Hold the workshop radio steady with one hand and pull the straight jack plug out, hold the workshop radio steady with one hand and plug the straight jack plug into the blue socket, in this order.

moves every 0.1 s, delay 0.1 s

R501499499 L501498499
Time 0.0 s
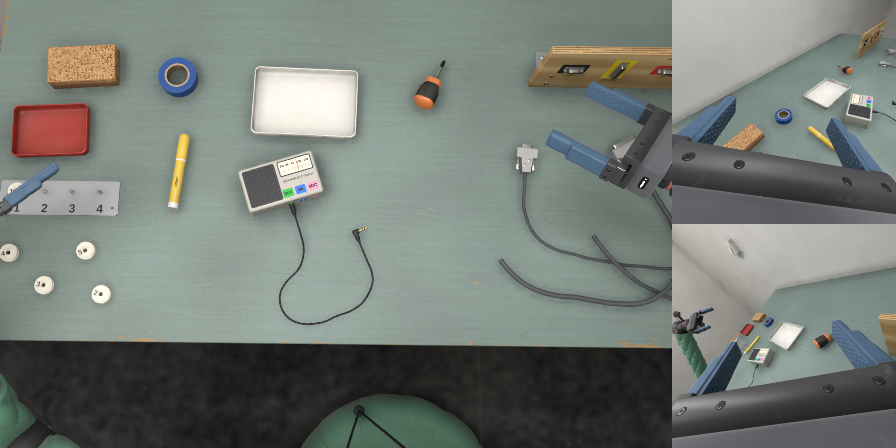C578 R573691329421522557560541569110e712736238 L402693324566529569561533428110e370779213

R501499499499500499500 L503499498499500501500
R501499499498500497500 L507499498497500503500
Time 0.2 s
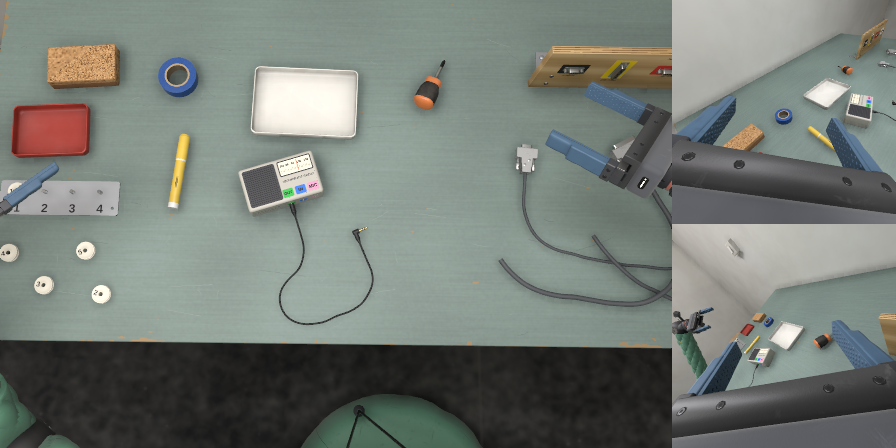C578 R574691329421522557560541569110e712736238 L402693324566529569561532428110e370779213

R500501498495501493500 L513500497494501506500
R497502496492501489500 L520501496490501509500
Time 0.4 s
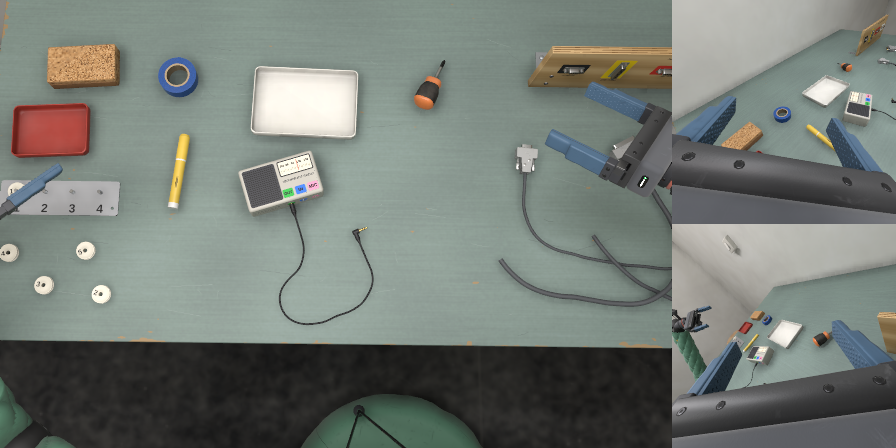C578 R573691329421526556562540568110e712735238 L404693324566533568560532427110e369778213

R487503492490501486500 L525502495488501511500
R474503488489501485500 L527502495487501513500
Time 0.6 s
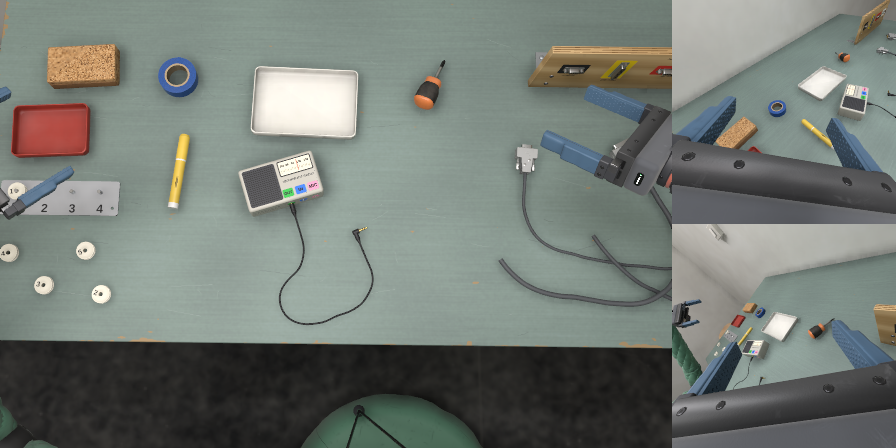C578 R572692328425536555566539564110e711732242 L408694323563543565557530424110e365772212

R462503484488502484500 L527502495486501513500
R455502480488502484460 L527502494486501513480
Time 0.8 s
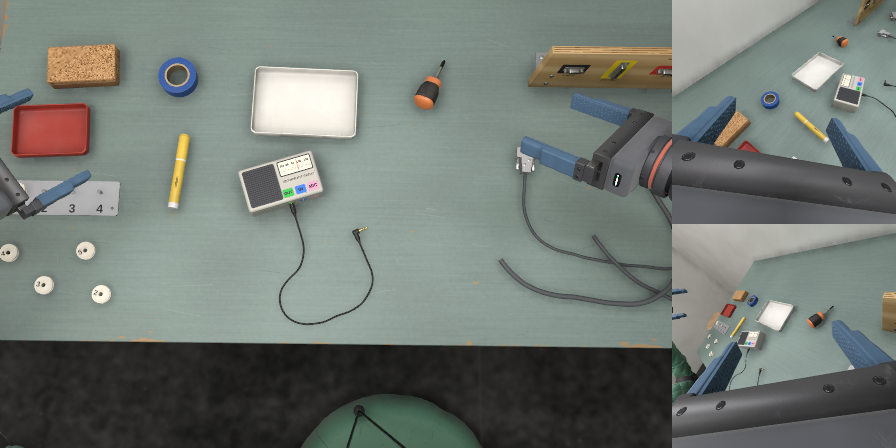C578 R566693325430549552570537561110e707728250 L414695323559554559554528421110e359762211

R451502478488501483460e452467560 L528501493486501513500
R451502478488501484460e447464557 L528501493486501513500
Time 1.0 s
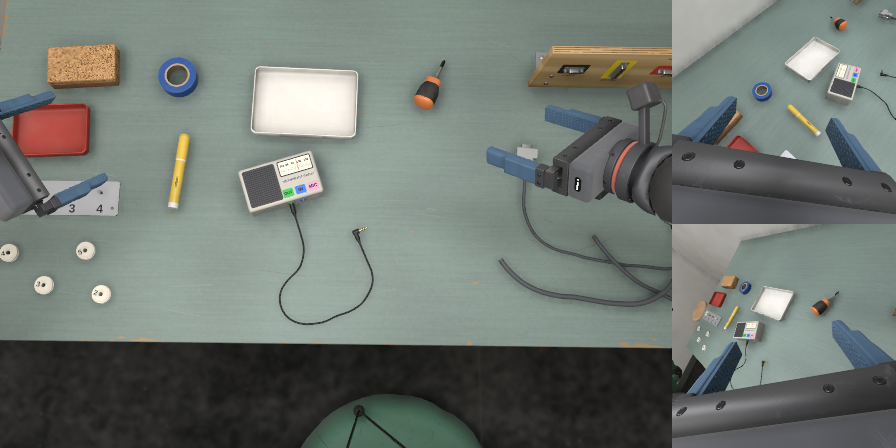C578 R555694321437561548575534556106e699722262 L419696322554566553551525417098e354751211

R460501481490501486460 L524500494488501511500
R472501485493501490460 L516500495492501508500
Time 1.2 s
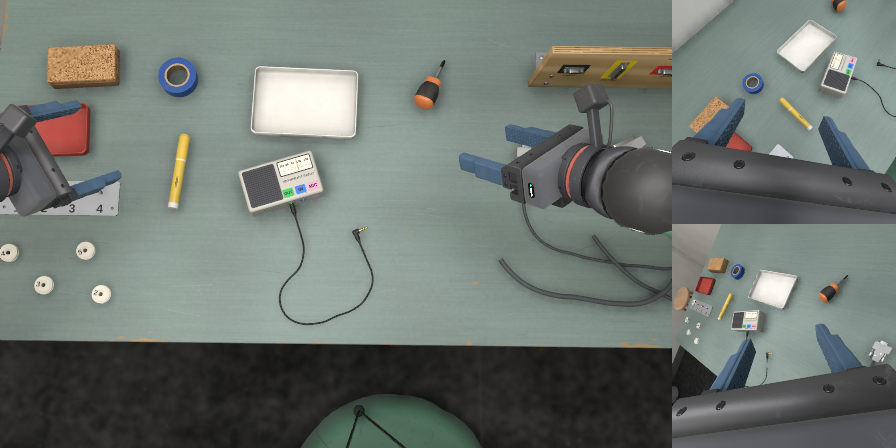C578 R545695317445572543579529553070e688714274 L425697321547576545548521415090e349736211

R482501490495501494460 L512499496495501505500e494460500
R483501491496501495475 L511500496495501504500e496468501
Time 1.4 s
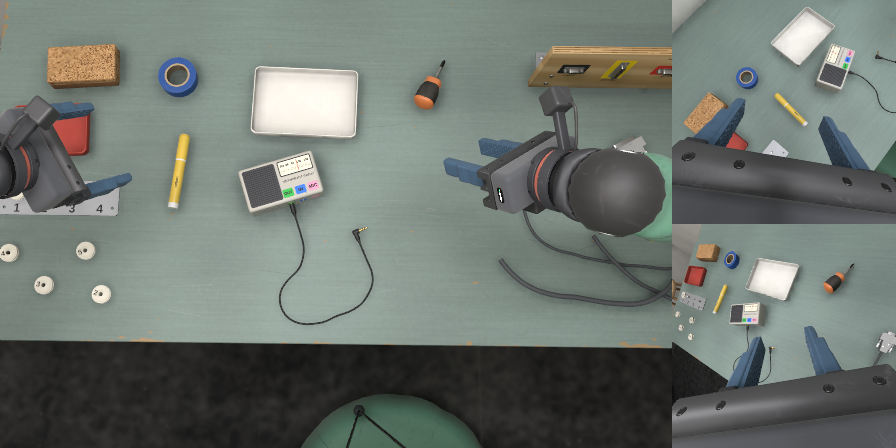C578 R540695315450577540582526551038e681709280 L428697320544580541547519414090e346722210

R483501491496501494500 L510500496495500504500e500485510
R481502491496500493500 L509501496495500505500
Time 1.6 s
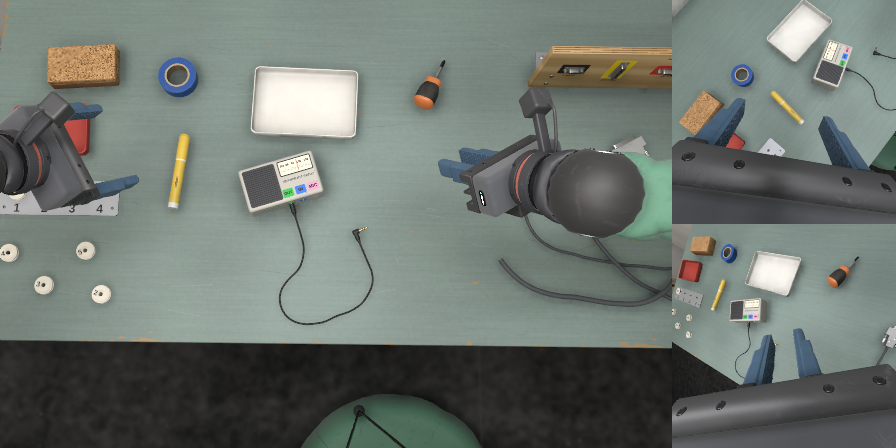C578 R536696313453580538583525550024e676706284 L430698320541583537546517413090e345715209

R475505489494500492500 L513505496493501506500e514528543
R469508486492501490500 L518507496491501508500e520536555
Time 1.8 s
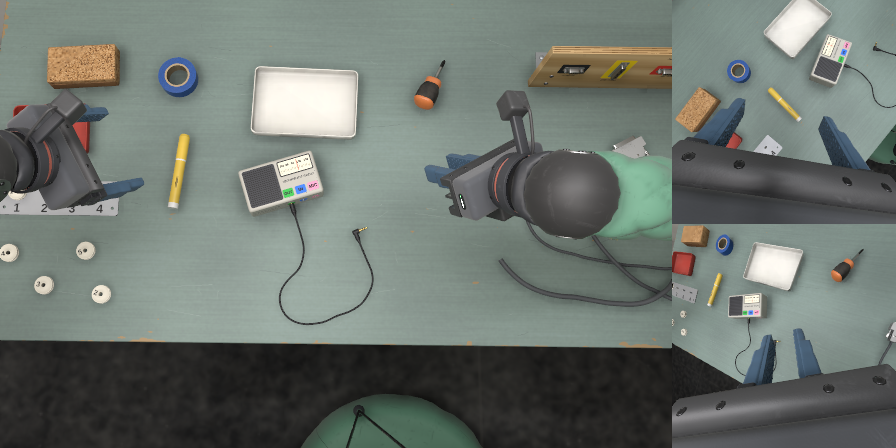C578 R532697312458583535584522549024e671703288 L432698319538586534545515412090e345714212

R463512483491502488500 L522512495490501510500e522529555
R457518480490502486500 L525516494488501512500e520513549
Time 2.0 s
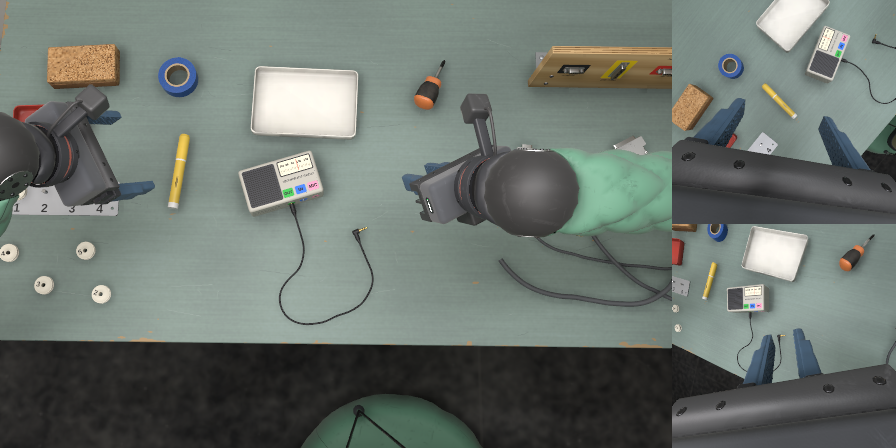C578 R524699309465589530586518547024e662700293 L435701318533590528544512411090e349721222

R454524478490502485500 L528522493487501512500e516498540
R451531479490502485500e435478520 L530528493487501511500e512489531
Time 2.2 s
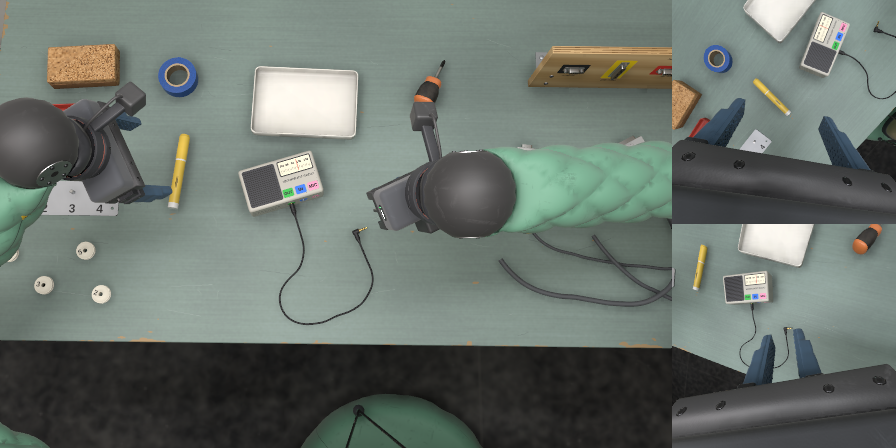C578 R515704305475594523589513544024e649696299 L440705317525595519542507410090e353724232

R450536482493502488500e439477515 L532533494489502508500e507487521
R454536488499504495500e449494511 L531535497495504501500e504496509
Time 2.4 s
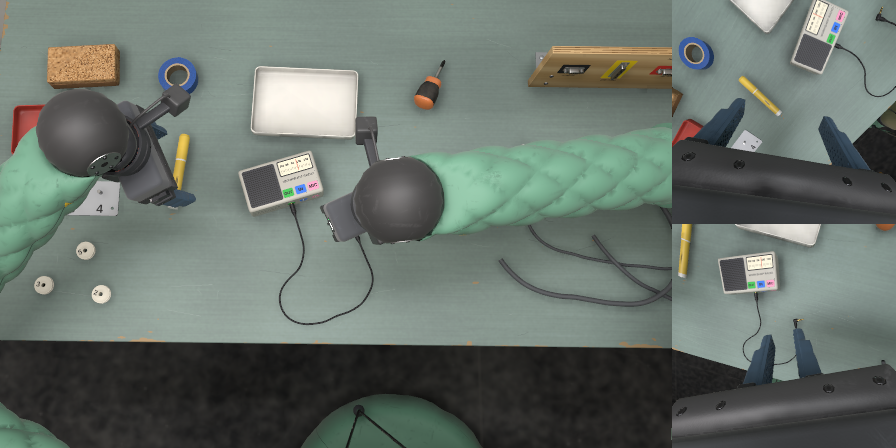C578 R504711301486598517591506542024e635691304 L447712316517598510541502409090e355721239

R460537492505506501500e462512509 L530536499500505493500
R471535499511507507500e480517505 L525534500504505486500
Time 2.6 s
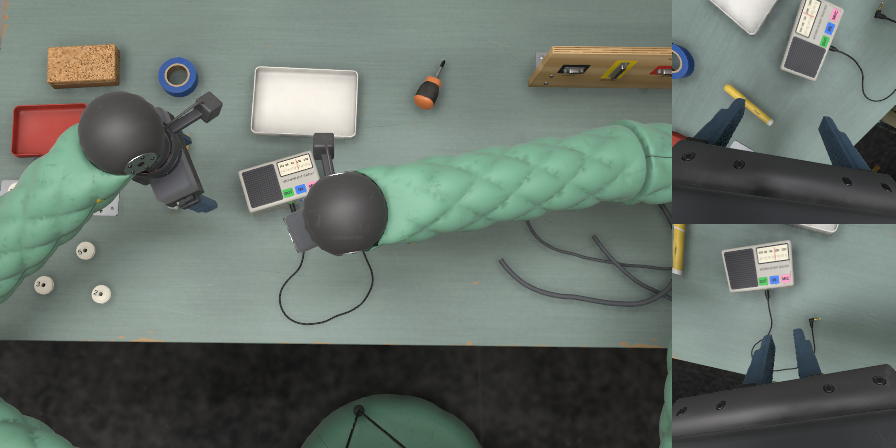C578 R494719299489598518592503539024e624688306 L454720316518598506538499408090e356719241

R482530505514507512500 L519530501506505483500
R491521507515507513500 L513522502507505483500e488511468
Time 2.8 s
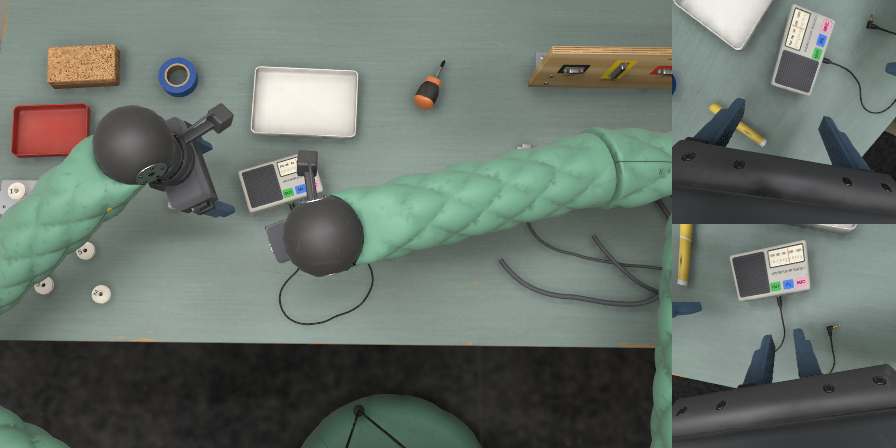C578 R488727300485595527594505535024e619691307 L458727316528596508535498406090e355722238

R496515507513507512500 L510515502507505484500e490507471
R498509504509505509500 L506509501506504488500
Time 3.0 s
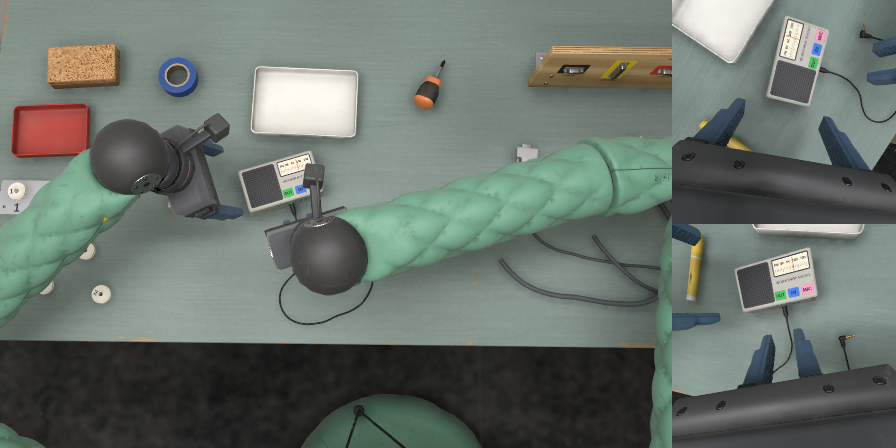C578 R487731301479590538595510530024e620694307 L461732317540591511531498405090e353723232

R499505502506502505500 L503504501504502493500
R500500501503501502500
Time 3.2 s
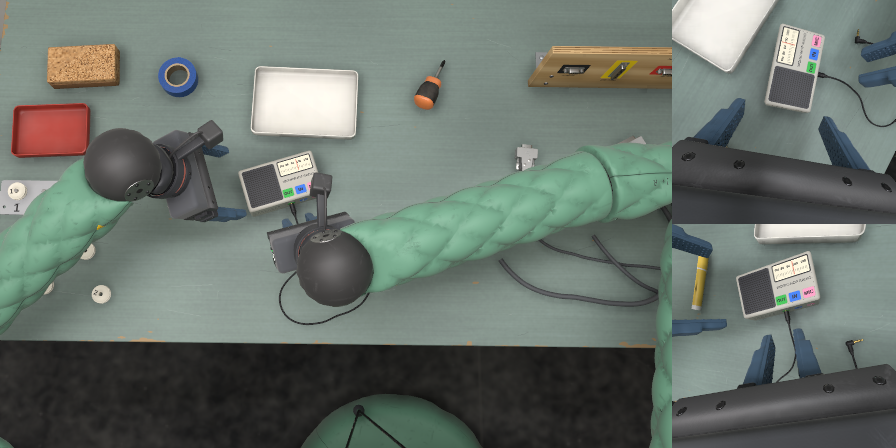C578 R486733302475587543595513528024e621697307 L462734317546588513528500404090e351723227

hold
hold
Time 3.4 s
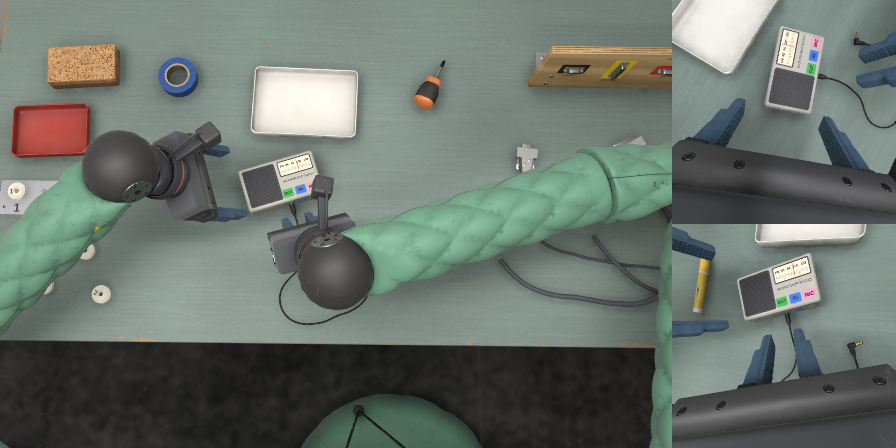C578 R486734302475586545595514528024e621697307 L462734317548587514528500404090e350723225

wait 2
L501499499
R502498498 L502498498
R503498498
